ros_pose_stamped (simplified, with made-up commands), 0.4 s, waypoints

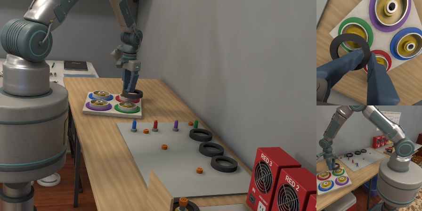R 472 395 91, 0 0 -100, -40 92 0, 16. Base. Camera 40 -1373 676, 30 89 -33, 95 -28 11
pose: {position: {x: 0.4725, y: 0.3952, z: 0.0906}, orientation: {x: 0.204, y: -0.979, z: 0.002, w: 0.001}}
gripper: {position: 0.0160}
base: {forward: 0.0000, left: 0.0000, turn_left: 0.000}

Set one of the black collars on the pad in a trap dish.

pose: {position: {x: 0.4777, y: 0.4916, z: 0.0806}, orientation: {x: 0.206, y: -0.978, z: -0.001, w: -0.001}}
gripper: {position: 0.0000}
base: {forward: 0.0003, left: -0.0003, turn_left: 0.000}
